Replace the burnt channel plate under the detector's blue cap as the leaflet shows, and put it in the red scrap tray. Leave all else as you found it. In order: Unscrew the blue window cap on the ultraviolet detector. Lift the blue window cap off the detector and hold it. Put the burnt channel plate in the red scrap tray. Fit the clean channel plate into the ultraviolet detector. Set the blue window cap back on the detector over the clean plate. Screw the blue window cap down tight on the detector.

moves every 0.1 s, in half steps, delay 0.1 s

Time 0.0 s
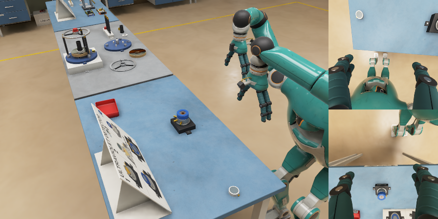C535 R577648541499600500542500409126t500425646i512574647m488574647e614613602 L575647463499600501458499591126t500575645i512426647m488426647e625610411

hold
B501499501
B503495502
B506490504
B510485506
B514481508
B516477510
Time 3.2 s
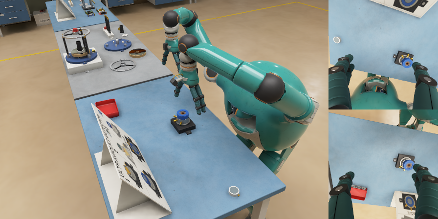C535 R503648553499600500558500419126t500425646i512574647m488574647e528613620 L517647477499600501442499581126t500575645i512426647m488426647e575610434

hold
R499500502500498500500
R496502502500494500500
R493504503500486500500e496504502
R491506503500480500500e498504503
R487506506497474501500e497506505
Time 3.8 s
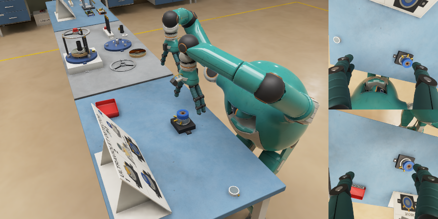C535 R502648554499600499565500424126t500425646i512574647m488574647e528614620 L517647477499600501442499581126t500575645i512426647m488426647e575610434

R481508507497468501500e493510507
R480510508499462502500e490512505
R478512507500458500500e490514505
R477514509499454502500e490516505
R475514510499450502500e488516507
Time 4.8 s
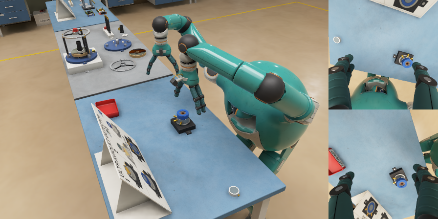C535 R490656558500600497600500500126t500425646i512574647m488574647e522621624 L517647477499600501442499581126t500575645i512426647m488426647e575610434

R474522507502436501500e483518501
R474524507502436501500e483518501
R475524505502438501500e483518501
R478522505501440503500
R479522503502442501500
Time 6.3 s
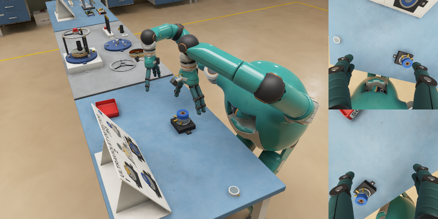C535 R476670561500600499531500595126t500425646i512574647m488574647e512631624 L516647477499600501442499581126t500575645i512426647m488426647e575610434

R500500500502482501500t500502500i500498500m500498500 L500504507500514500500t500497500i500503500m500503500
R500500500500462500500t500511500i500489500m500489500 L497510515500530500500t500489500i500511500m500511500
R500500500500444500500t500512500i500488500m500488500 L497520527500550500500t500488500i500512500m500512500
R499500502500430500500t500510499i500489499m500489499 L496526536500570500500t500490500i500511500m500511500
R499500502500414500500t500507499i500490499m500490499 L495530544500588500500t500493500i500511500m500511500
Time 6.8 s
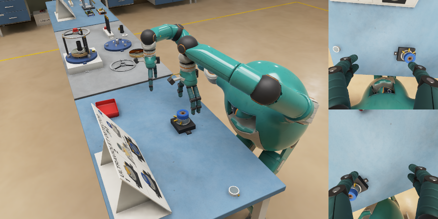C535 R476670561500600500492500600107t500437646i512561647m488561647e511632624 L516651482499600501474499597107t500563646i512439647m488439647e571613435

R500500500500400500500t500506500i500489500m500489500 L494534549500598500500t500494500i500511500m500511500e468526520
R500500500500392500500t500506500i500488500m500488500 L495536552500604500500t500494500i500511500m500511500e469526522
R500500500498390499500t500506500i500487500m500487500 L495536554500606500500t500494500i500511500m500511500e467530524
R500500500498392499500t500508500i500488500m500488500 L494536553500604500500t500493500i500504500m500504500e466532526
R500500500500392500500t500508500i500488500m500488500 L495538552500604500500t500492500i500504500m500504500e468532527
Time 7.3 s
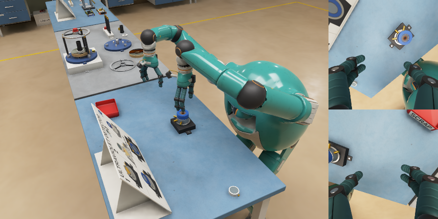C535 R476670561500600500419500558083t500445646i512545646m488545646e511633624 L515660494500600500555500583084t500555646i512453647m488453647e564619440

R500500500500390500500t500509500i500495500m500495500 L495538552500604500500t500492500
R500500500500392500500t500509500i500495500m500495500 L494538553500606500500t500496500i500507500m500507500
R500500500500406500500t500509500i500497500m500497500 L494540553501604498500t500500499i500501500m500501500
R500500500500420500500t500509500i500497500m500497500 L495544552501604498500t500501500i500501500m500501500
R500500500500436500500t500503500i500496500m500496500 L495548547500596500500t500488499i500508499m500508499
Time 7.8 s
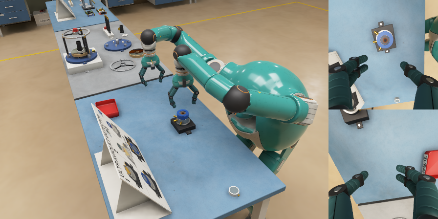C535 R476670561500600500407500463059t500460646i512536647m488536647e510634623 L513671510500600500600500492074t500548646i512457647m488457647e554631450

R500500500500454500500t500513498i500488498m500488498 L497548541500582500500t500497500i500499500m500499500
R500500500500474500500t500504500i500498500m500498500 L499542528500556500500
Rt500501500i500503500m500503500 L497532515502530501500i500495500m500495500
L498518503502512501500
L500508500
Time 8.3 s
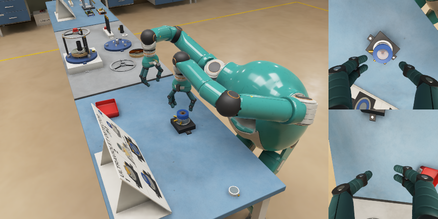C535 R476670561500600500418500443051t500465645i512533646m488533646e510634623 L512681516500600500586500449071t500544646i512457647m488457647e551638454

hold
hold
L502508504500510500500t500498500i500503500m500503500
L503518507500522500500t500493500i500505500m500505500e498502503
L503534509500530500500t500498500i500502500m500502500e495512504
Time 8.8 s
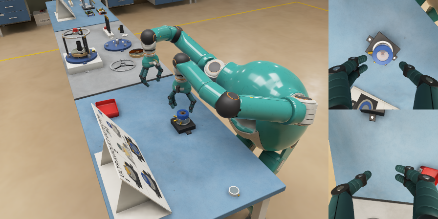C535 R476670561500600500418500443053t500465645i512535646m488535646e510634623 L512682517500600500583500445069t500544646i512457647m488457647e551638454

L503544509500532500500t500490499i500507500m500507500
L504544505500522500500t500502500i500499500m500499500
L502532501500510500500i500499500m500499500
L500516500
hold
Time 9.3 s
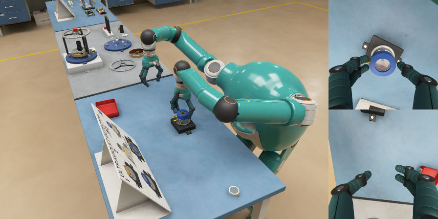C535 R476670561500600500418500443053t500465645i512535646m488535646e510635623 L513692518500600500571500430064t500541646i512460647m488460647e550643454

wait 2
Lt500495500i500505500m500505500
L500500500500498500500
Lt500495500i500505500m500505500
L500500500500498500500t500495500i500505500m500505500
L500500500500498500500t500495500i500505500m500505500
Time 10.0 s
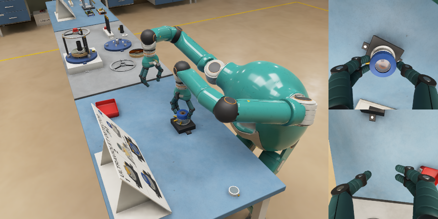C535 R476670561500600500418500443053t500465645i512535646m488535646e510635623 L513692518500600500572500431057t500538646i512464647m488464647e549643454

L500500500500496500500t500495500i500505500m500505500
L500500500500496500500t500499500i500501500m500501500
L500500500500488500500t500487497i500509498m500509498
L498500499500450500500t500475493i500518496m500518496
L498500499500406500500t500468488i500524493m500525493
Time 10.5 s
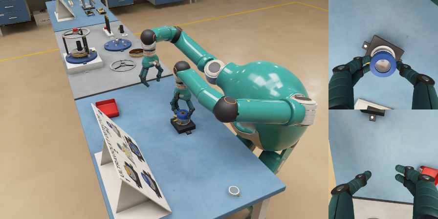C535 R476670561500600500418500443053t500465645i512535646m488535646e510635623 L513692518500600500575500434051t500535646i512467647m488466647e549643454

L498500499500386500500
L498498499499382502500t500468488i500525493m500526493
L499498497499382502500
L499498497500382500500
L499498497500382500500
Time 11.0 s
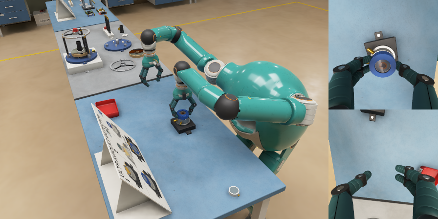C535 R476670561500600500418500443053t500465645i512535646m488535646e510635623 L513692519500600500593500536048t500533645i512468646m488467646e550640454

L499498497499382502500e507476500
L499498497499382502500
L501498496500382500500
L502498497500382500500
L502498497498382499500e510468507
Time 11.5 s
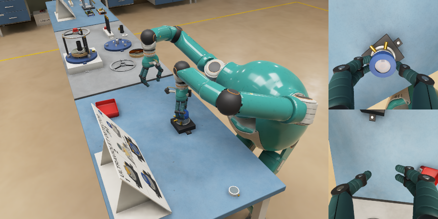C535 R476670561500600500418500443053t500465645i512535646m488535646e510634624 L513692519500600501512499599048t500533645i512468646m488468646e552634454

L502498497498382499500
L502498497497382501500
L504498498499382502500
L504498498500382500500
L503498499500382500500
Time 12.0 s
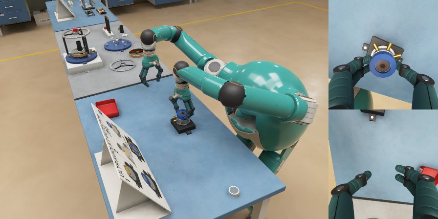C535 R476670561500600500418500443053t500465645i512535646m488535646e510634624 L513692518499600500424499565048t500533645i512468646m488468646e554628456

L503498499498382499500
L503498499498382499500
L503498499498382499500e514468519
L503498499500382500500
L503498499500382500500
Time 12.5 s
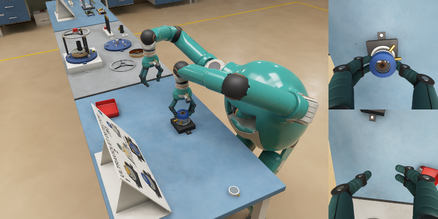C535 R476670561500600500418500443053t500465645i512535646m488535646e510634623 L513692518500600500412500453048t500533645i512468646m488467646e558619460

L502496501500382500500
L502496501498382499500
L502496501499382502500
L502496501499390502500e521466530
L500496500500430500500
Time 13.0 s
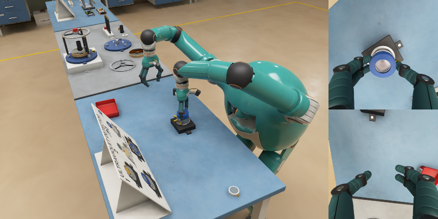C535 R476670561500600500418500443053t500465645i512535646m488535646e510634623 L513692518500600500490500400048t500533645i512468646m488467646e561613465

L500496500500474500500
hold
hold
Lt500476492i500519495m500520495
L500498500500502500500t500491498i500507499m500507499
L500498500500504500500t500501500i500499500m500499500
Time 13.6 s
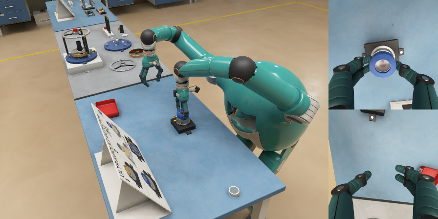C535 R476670561500600500418500443053t500465645i512535646m488535646e510634623 L513692518500600500521500402048t500533645i512468646m488467646e563610467

L500498500500512500500t500502500i500498500m500498500
L500498500498550499500t500503500i500497500m500497500e478534471
L500500500498592499500t500503500i500496500m500496500e467556455
L498502499501612498500t500505500i500495500m500495500
L500502500501614498500t500504500
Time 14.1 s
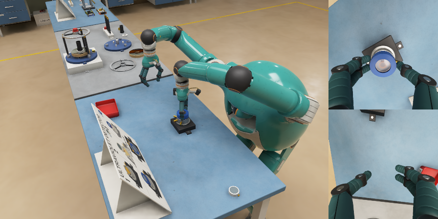C535 R476670561500600500418500443053t500465645i512535646m488535646e510634624 L513692518500600500474500403057t500538645i512464647m488463647e559617462

R502500501 L500500500500614500500t500502500m500498500
L500502500500614500500
L500502500500616500500
L500502500501616498500
L500500500501616498500
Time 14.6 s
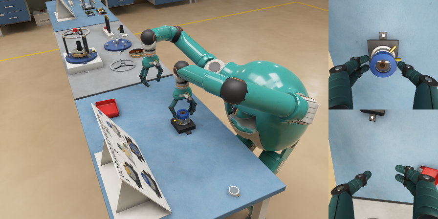C535 R476670561500600500418500443053t500465645i512535646m488535646e510634624 L513692518500600500403500475063t500540645i512461647m488461647e555625457

L499500502500616500500
L499500502500614500500
L500502500500614500500e492520497
L500502500500616500500
L502500501501616498500e497510498
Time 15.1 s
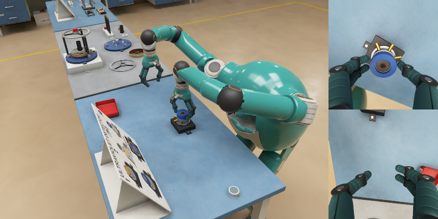C535 R476670561500600500418500443053t500465645i512535646m488535646e510634624 L513692518500600500440500580063t500540645i512461647m488461647e552634455

L500500500501614498500
R500500500 L500500500500616500500
L500502500500616500500
L500502500501614498500e496514499
L500500500501614498500
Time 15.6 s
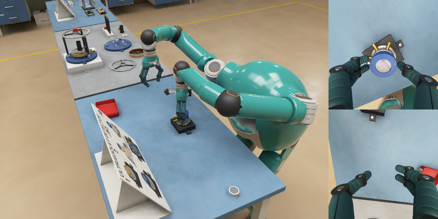C535 R476670561500600500418500443053t500465645i512535646m488535646e510634624 L513692518500600500531500595063t500540645i512461647m488461647e551637454

L500500500500616500500
L499500502500616500500
L500500500500608500500
L500500500501568498500
L498500499500526500500
